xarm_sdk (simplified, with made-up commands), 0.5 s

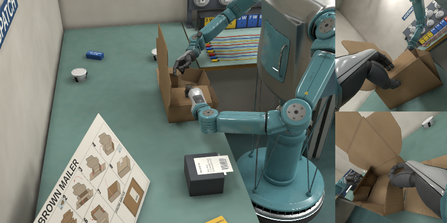R 426 -187 833, -1 99 -17, 98 -3 -20, 0, tips 33 78 94, 29 111 121, 6 40 64. L 491 50 847, 2 -70 -71, -3 71 -70, 41, tips 15 -18 125, 21 -75 125, 4 -75 125. Base. Camera 915 1273 1753, -21 -78 -59, -96 27 -1
right.set_servo_cartesian([425.8, -187.2, 832.7, -130.3, -75.0, 39.8])
right.set_gripper_position(0)
right.move_thumb(32.6, 77.9, 94.1)
right.move_index(28.9, 110.6, 121.4)
right.move_middle(5.6, 39.9, 63.8)
left.set_servo_cartesian([490.9, 50.0, 847.4, -135.4, -0.3, -178.3])
left.set_gripper_position(367)
left.move_thumb(15.0, -18.5, 124.5)
left.move_index(20.8, -74.5, 124.9)
left.move_middle(4.1, -75.3, 124.9)
base.move(0.0, 0.0, 0.0)

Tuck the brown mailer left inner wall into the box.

right.set_servo_cartesian([429.0, -193.0, 840.3, -125.1, -72.9, 33.8])
right.move_thumb(33.4, 78.1, 95.0)
right.move_index(17.1, 126.9, 112.2)
right.move_middle(5.5, 39.9, 63.7)
left.set_servo_cartesian([491.7, 42.0, 835.9, -147.0, -0.3, -180.2])
left.set_gripper_position(372)
left.move_thumb(14.9, -19.1, 124.5)
left.move_index(21.0, -75.0, 124.9)
left.move_middle(4.2, -75.3, 125.3)
base.move(0.0, -0.1, 0.0)
